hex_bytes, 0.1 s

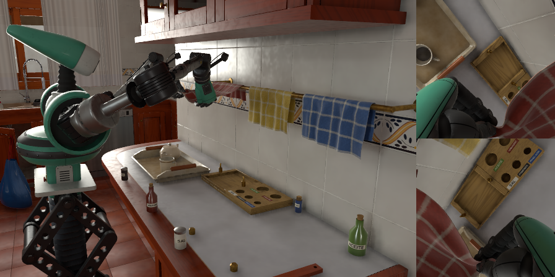R -17 170 1397, -25 35 90, 44 87 -22, 0, tips 15 46 124, 22 52 126, 5 49 127, -12 47 122, -28 49 109. L -112 164 1583, 56 34 -76, -11 -87 -47, 0, tips 15 -43 125, 22 -51 126, 4 -49 126, -12 -47 122, -28 -49 109. Base. Camera 591, 0 23 97, 100 1 0

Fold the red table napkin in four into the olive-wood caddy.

7777D77C979C7A788CFFF80080080080080080080080080080080080080080080077A83D80685C7A4787FFF800800800800800800800800800800800800800800800800800800
